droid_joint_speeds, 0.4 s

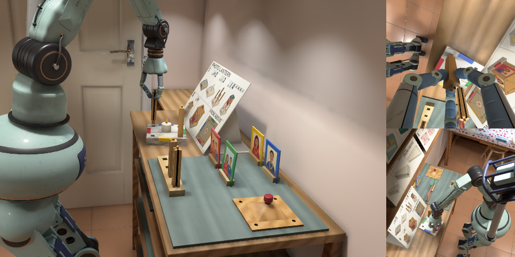R joints -37 21 115 -7 39 53, 338 266 160, 0 0 -100, 98 -18 0, 18, tips 0 -15 145, 15 8 146, -16 9 146. Torso joints 290. Base. Camera 127 -1054 533, 26 90 -35, 97 -25 6

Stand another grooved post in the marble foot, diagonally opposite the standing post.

[-0.06, 0.00, 0.07, -0.16, -0.11, 0.20, 0.98, 0.000, 0.000, 0.000, 0.000, 0.000, 0.000, 0.000, 0.000, 0.000, 0.000, 0.000, 0.000, 0.000]
